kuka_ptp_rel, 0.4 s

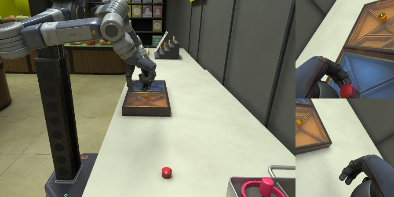R joints 101 75 -86 104 94 -70 -35, 373 -396 199, -7 -5 -100, 82 57 -9, 36, tips 15 21 124, 24 72 125, 6 72 125, -10 40 66, -22 39 60. L joints -52 90 131 116 -33 -72 -126, 396 119 87, -1 0 -100, -79 62 1, 23, tips 15 -27 124, 24 -65 125, 6 -66 125, -10 -43 56, -22 -42 51. Torso joints 632. Base. Camera 426 -1132 445, -2 93 -36, 100 3 1

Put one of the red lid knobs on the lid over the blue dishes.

R: PTP_REL {A1 -0.14, A2 0.08, A3 0.07, A4 -0.08, A5 0.05, A6 -0.04, A7 0.08}
L: PTP_REL {A1 0.72, A2 -1.43, A3 -1.57, A4 -1.31, A5 -2.02, A6 -2.98, A7 -1.39}
L: GRIP(8.3)
